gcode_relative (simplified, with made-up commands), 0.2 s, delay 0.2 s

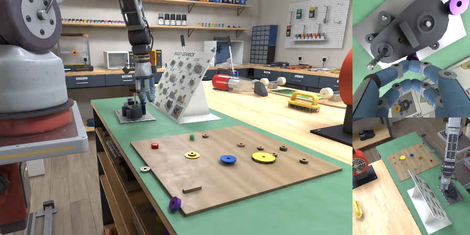R 602 437 77, 7 -4 -100, 57 82 1, 0, tips 18 -8 146, 18 2 142, -18 5 145, -18 -5 145. Base. Camera 288 -566 289, 39 88 -27, 91 -41 0

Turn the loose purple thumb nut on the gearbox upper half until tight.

M100 (thumb) -1.0 -14.2 8.2
M100 (index) 0.0 18.8 11.1
M100 (middle) 0.0 18.1 12.3
M100 (ring) 0.0 -19.4 11.5
